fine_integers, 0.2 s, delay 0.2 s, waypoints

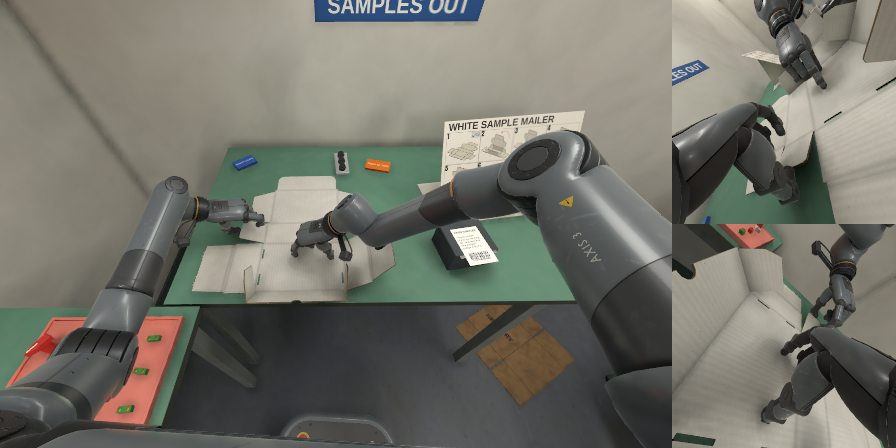R 551 90 18, 10 0 -99, 13 99 2, 56, tips 17 -3 124, 28 95 125, 6 44 75, -13 40 67. L 622 283 33, 26 -22 -94, -30 91 -30, 30, tips 16 -14 108, 27 -77 109, 6 -44 75, -13 -41 67. Base. Head 3 50. Camera 136 4 649, 64 3 -77, 5 -100 0
55062,8965,1848,1999,30311,136,5629,1652,-337,12373,2799,9507,12486,560,4377,7497,-1308,4014,6722,62236,28293,3331,-4949,28496,-3934,2994,1642,-1419,10805,2678,-7735,10876,560,-4390,7514,-1313,-4059,6698,0,0,0,504,8716

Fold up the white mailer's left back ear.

54981,8859,1072,1976,30327,-201,5788,1662,-316,12373,2800,9815,12477,560,4379,7509,-1310,4064,6700,62440,27935,3688,-4991,28429,-4404,2916,1742,-1537,10756,2684,-7726,10914,560,-4385,7541,-1315,-4059,6706,8,0,-6,497,8716
